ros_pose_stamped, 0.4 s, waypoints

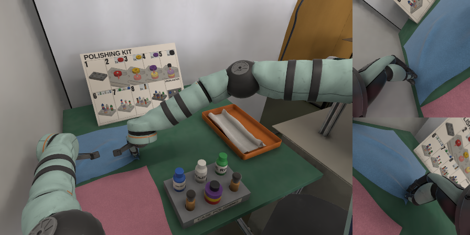R 628 -1 13, 0 0 -100, 93 -38 0, 0, tips 15 37 102, 18 49 105, 3 44 105. L 716 186 18, 4 10 -99, -96 27 -1, 0, tips 10 -47 102, 16 -43 106, 4 -32 102. Base. Camera 181 281 532, 54 -61 -58, -75 -67 0
right_pose: {position: {x: 0.6277, y: -0.0006, z: 0.0126}, orientation: {x: -0.830, y: -0.557, z: -0.002, w: 0.001}}
right_gripper: {position: 0.0000}
right_thumb: {thumb_x: 0.0146, thumb_y: 0.0375, thumb_z: 0.1021}
right_index: {index_x: 0.0180, index_y: 0.0487, index_z: 0.1049}
right_middle: {middle_x: 0.0032, middle_y: 0.0442, middle_z: 0.1047}
left_pose: {position: {x: 0.7156, y: 0.1858, z: 0.0179}, orientation: {x: -0.605, y: 0.794, z: 0.028, w: 0.046}}
left_gripper: {position: 0.0000}
left_thumb: {thumb_x: 0.0098, thumb_y: -0.0474, thumb_z: 0.1018}
left_index: {index_x: 0.0160, index_y: -0.0434, index_z: 0.1056}
left_middle: {middle_x: 0.0042, middle_y: -0.0318, middle_z: 0.1015}
base: {forward: 0.0000, left: 0.0000, turn_left: 0.000}

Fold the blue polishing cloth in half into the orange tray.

right_pose: {position: {x: 0.6272, y: -0.0005, z: 0.0112}, orientation: {x: -0.831, y: -0.556, z: 0.000, w: 0.002}}
right_thumb: {thumb_x: 0.0144, thumb_y: 0.0496, thumb_z: 0.0968}
right_index: {index_x: 0.0166, index_y: 0.0371, index_z: 0.1007}
right_middle: {middle_x: 0.0035, middle_y: 0.0400, middle_z: 0.1023}
left_pose: {position: {x: 0.7140, y: 0.1850, z: 0.0210}, orientation: {x: -0.605, y: 0.795, z: 0.029, w: 0.043}}
left_thumb: {thumb_x: 0.0128, thumb_y: -0.0374, thumb_z: 0.1048}
left_index: {index_x: 0.0180, index_y: -0.0424, index_z: 0.1056}
left_middle: {middle_x: 0.0032, middle_y: -0.0418, middle_z: 0.1055}
